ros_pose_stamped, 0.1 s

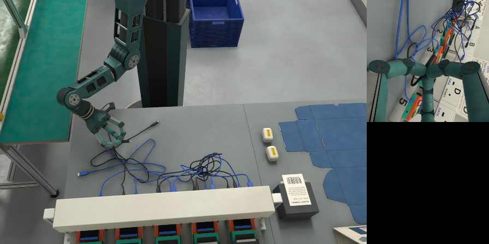R 422 73 101, 21 89 -40, 41 29 87, 2, tips 0 -12 136, 5 3 135, -8 5 137. Base. Camera 838 427 1086, -50 -15 -85, -35 94 4
pose: {position: {x: 0.4217, y: 0.0729, z: 0.1008}, orientation: {x: -0.233, y: -0.803, z: -0.548, w: 0.029}}
gripper: {position: 0.0017}
thumb: {thumb_x: 0.0000, thumb_y: -0.0119, thumb_z: 0.1364}
index: {index_x: 0.0054, index_y: 0.0031, index_z: 0.1350}
middle: {middle_x: -0.0081, middle_y: 0.0047, middle_z: 0.1371}
base: {forward: 0.0000, left: 0.0000, turn_left: 0.000}

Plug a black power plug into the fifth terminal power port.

pose: {position: {x: 0.4349, y: 0.0560, z: 0.1045}, orientation: {x: -0.307, y: -0.777, z: -0.549, w: 0.005}}
gripper: {position: 0.0000}
thumb: {thumb_x: 0.0000, thumb_y: -0.0066, thumb_z: 0.1324}
index: {index_x: -0.0006, index_y: -0.0004, index_z: 0.1304}
middle: {middle_x: 0.0008, middle_y: -0.0003, middle_z: 0.1306}
